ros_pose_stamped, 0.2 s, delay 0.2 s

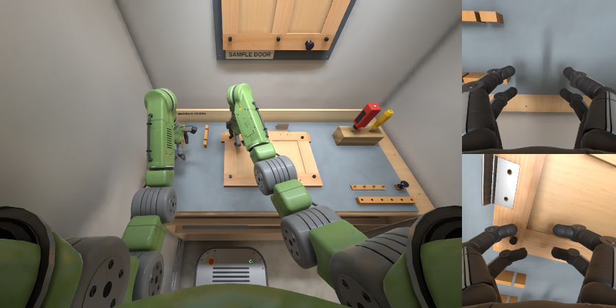R 617 -31 62, 0 0 -100, -95 -32 0, 46, tips 18 -36 136, 18 26 131, -18 25 130, -18 -25 130. L 536 217 101, 0 0 -100, -100 0 0, 69, tips 19 42 147, 18 -43 146, -18 -43 147, -18 42 146. Base. Head 0 56. Camera 107 2 706, 56 0 -83, 0 -100 0
right_pose: {position: {x: 0.6173, y: -0.0310, z: 0.0624}, orientation: {x: -0.812, y: 0.583, z: -0.001, w: 0.001}}
right_gripper: {position: 0.0458}
right_thumb: {thumb_x: 0.0184, thumb_y: -0.0360, thumb_z: 0.1359}
right_index: {index_x: 0.0184, index_y: 0.0258, index_z: 0.1306}
right_middle: {middle_x: -0.0184, middle_y: 0.0254, middle_z: 0.1305}
right_ring: {ring_x: -0.0184, ring_y: -0.0255, ring_z: 0.1303}
left_pose: {position: {x: 0.5361, y: 0.2170, z: 0.1014}, orientation: {x: 0.706, y: -0.709, z: 0.000, w: 0.001}}
left_gripper: {position: 0.0691}
left_thumb: {thumb_x: 0.0185, thumb_y: 0.0424, thumb_z: 0.1465}
left_index: {index_x: 0.0184, index_y: -0.0426, index_z: 0.1465}
left_middle: {middle_x: -0.0184, middle_y: -0.0428, middle_z: 0.1465}
left_ring: {ring_x: -0.0184, ring_y: 0.0418, ring_z: 0.1461}
base: {forward: 0.0000, left: 0.0000, turn_left: 0.000}
head: {pan: -0.002, tilt: 0.977}

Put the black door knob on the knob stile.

right_pose: {position: {x: 0.5792, y: -0.1235, z: 0.0740}, orientation: {x: -0.798, y: 0.603, z: 0.003, w: 0.001}}
right_gripper: {position: 0.0370}
right_thumb: {thumb_x: 0.0184, thumb_y: -0.0263, thumb_z: 0.1304}
right_index: {index_x: 0.0184, index_y: 0.0264, index_z: 0.1305}
right_middle: {middle_x: -0.0184, middle_y: 0.0260, middle_z: 0.1299}
right_ring: {ring_x: -0.0184, ring_y: -0.0260, ring_z: 0.1303}
left_pose: {position: {x: 0.5350, y: 0.2160, z: 0.1020}, orientation: {x: 0.706, y: -0.709, z: 0.000, w: 0.000}}
left_thumb: {thumb_x: 0.0185, thumb_y: 0.0423, thumb_z: 0.1464}
left_index: {index_x: 0.0184, index_y: -0.0424, index_z: 0.1465}
left_middle: {middle_x: -0.0184, middle_y: -0.0430, middle_z: 0.1465}
left_ring: {ring_x: -0.0184, ring_y: 0.0421, ring_z: 0.1461}
base: {forward: -0.0001, left: -0.0001, turn_left: 0.000}
